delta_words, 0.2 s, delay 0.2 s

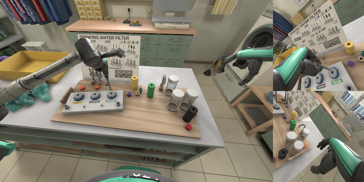R 380 270 328, -1 100 2, -39 -2 92, 68, tips 15 5 124, 24 89 125, 6 89 125, -10 40 66, -22 39 60. L -156 346 427, 1 100 6, 19 5 -98, 0, tips 15 -37 124, 16 -57 126, 6 -45 63, -10 -43 56, -22 -42 51. Base. Head 7 45. Camera 1391, 0 74 68, 100 1 0

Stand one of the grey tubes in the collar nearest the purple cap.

R right 0t500500500i500501500m500500500r500500499l500500500 L right 3 down 11 near 7 tipnear 1 ccw 3t501495499i501507498m500500500r500500500l500500500 B500500500
